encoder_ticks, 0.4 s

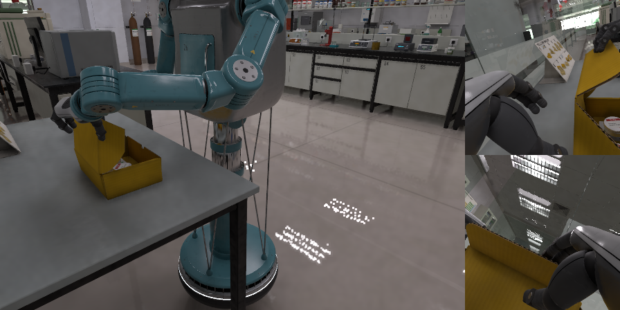R joints 4 23 -46 125 -58 -38 81, 439 -36 1040, 76 38 -52, 57 -1 82, 39, tips 15 24 125, 20 78 124, 3 78 125. L joints 53 28 -37 64 101 -73 -36, 536 130 1008, -28 -50 -82, -59 77 -27, 63, tips 15 -8 125, 21 -85 126, 4 -85 125. Torso joints 383. Base. Camera 717 878 1247, -59 -69 -41, -76 65 -1
2097,2312,1520,3468,1385,1620,2966,39,15,24,125,20,78,124,3,78,125,2649,2372,1630,2781,3197,1219,1642,63,15,-8,125,21,-85,126,4,-85,125,383,0,0,2048

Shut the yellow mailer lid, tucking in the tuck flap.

2053,2285,1546,3399,1233,1685,3089,23,15,23,124,21,72,125,3,70,124,2650,2372,1630,2780,3197,1218,1642,63,15,-8,125,21,-86,126,4,-86,125,383,0,0,2048
